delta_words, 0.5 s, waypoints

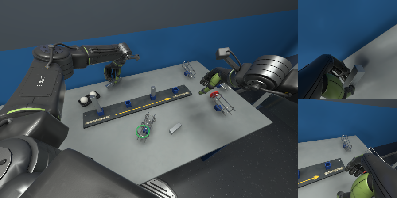R 227 336 362, -39 90 17, 39 -1 92, 50, tips 15 14 124, 21 80 126, 4 79 125, -12 80 121, -28 82 109. L -219 478 571, -20 91 -36, 65 -15 -75, 15, tips 15 -31 124, 22 -61 126, 4 -61 125, -12 -55 121, -28 -56 109. Base. Camera 1387, 0 75 66, 100 0 0

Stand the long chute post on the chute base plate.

R right 0 open 1t500500500m500501501r500500500l500500500 L right 17 up 43 near 26 tipnear 2 cw 21 tipright 24 close 15t502483495i499511497m501505498r500500500l500500500 B500500500
